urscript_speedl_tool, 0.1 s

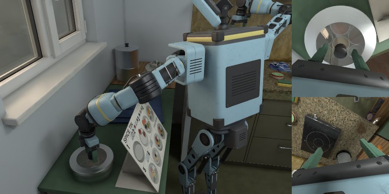R 672 377 1699, 0 100 0, -87 0 -49, 110. L -251 746 807, 1 100 0, 60 0 -80, 70. Base. Camera 832, 0 48 88, 100 0 0

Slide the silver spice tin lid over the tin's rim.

speedl(in_tool([0.000, 0.000, 0.000, 0.00, 0.00, 0.00]), a=5) # right
rq_move(0) # right
speedl(in_tool([0.000, 0.000, -0.034, 0.00, 0.00, 0.00]), a=5) # left
rq_move(94) # left
set_base([0.000, 0.000, 0.00])
